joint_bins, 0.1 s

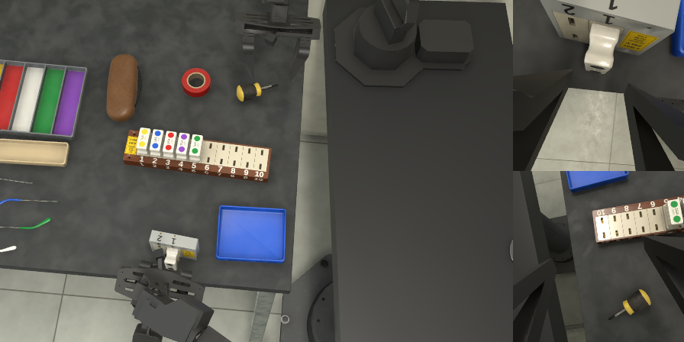R joints 18 -18 121 33 66 98, 313 -280 224, 5 54 -84, 100 -3 4, 66. L joints 35 46 60 29 62 102, 498 59 65, -5 -49 -87, -98 19 -5, 40. Camera 385 389 1304, -4 -40 -92, -100 -1 4

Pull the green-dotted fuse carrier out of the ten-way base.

137 136 122 112 123 121 255 130 117 139 122 122 123 155
